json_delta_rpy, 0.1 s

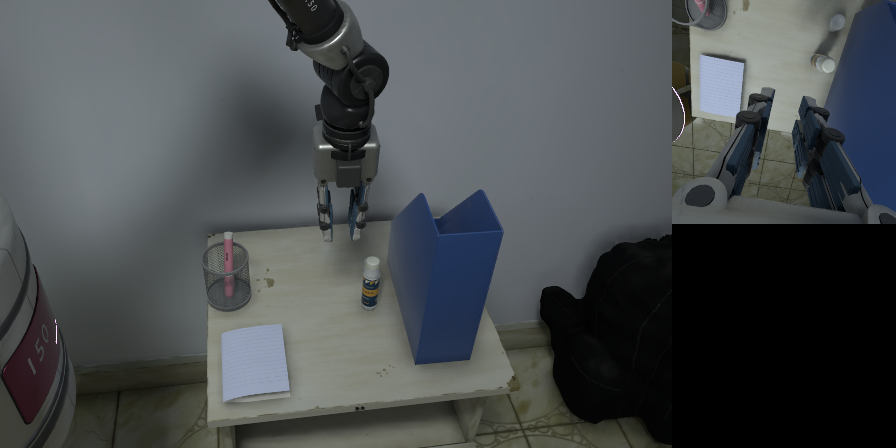R 522 252 254, 0 6 -100, 100 -4 -1, 28. Camera 389 -463 872, 13 75 -65, 99 -15 3

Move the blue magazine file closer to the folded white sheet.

{"arm": {"position": {"x": 18.5, "y": -1.9, "z": 15.0}, "rotation": {"roll": 0.6, "pitch": -0.1, "yaw": 0.3}}}
